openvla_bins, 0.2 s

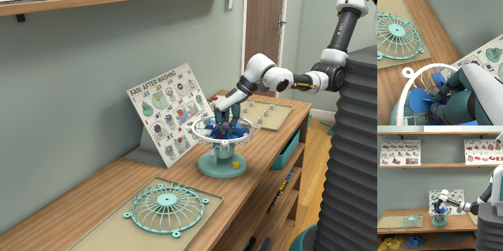R 122 15 1112, 2 91 41, -100 5 -7, 0, tips 15 37 125, 16 55 126, 6 45 65, -10 42 58, -21 41 53. Base. Camera 627, -2 -91 -41

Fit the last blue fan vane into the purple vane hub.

128 128 128 128 128 128 9 128 127 128 128 129 128 128 127 131 128 128 131 128 128 130 128 128 128
